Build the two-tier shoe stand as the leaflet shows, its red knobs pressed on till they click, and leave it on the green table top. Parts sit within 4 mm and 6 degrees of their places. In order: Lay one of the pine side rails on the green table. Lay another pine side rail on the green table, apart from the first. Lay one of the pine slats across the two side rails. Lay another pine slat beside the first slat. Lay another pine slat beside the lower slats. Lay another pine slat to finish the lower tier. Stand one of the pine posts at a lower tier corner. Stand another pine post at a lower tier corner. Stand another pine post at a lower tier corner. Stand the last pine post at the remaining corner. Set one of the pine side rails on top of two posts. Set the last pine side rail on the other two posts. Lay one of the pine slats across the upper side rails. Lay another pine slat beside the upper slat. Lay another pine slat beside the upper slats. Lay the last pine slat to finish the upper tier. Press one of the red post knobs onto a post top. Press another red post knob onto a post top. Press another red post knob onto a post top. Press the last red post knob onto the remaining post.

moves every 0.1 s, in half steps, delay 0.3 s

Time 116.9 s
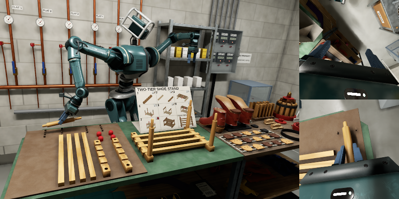C517 R381631527447581476457499590024e390521571 L596548690500600500553500585110e558500754

R601470498518488467500
R601470498521488468500
R601470498522488470500e494518496
R601470500522488470500e495526491
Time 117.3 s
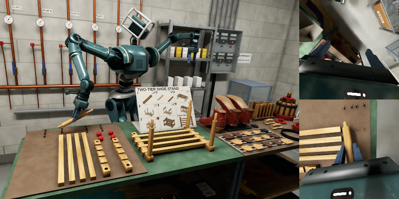C517 R403625527470594483449499586024e388517575 L596548690500600500553500585110e558500754

R601472500522488470500e499530484
R601476500522488470500e506534475
R599478501522488470500e513536468
R597482501524488471500e517540463
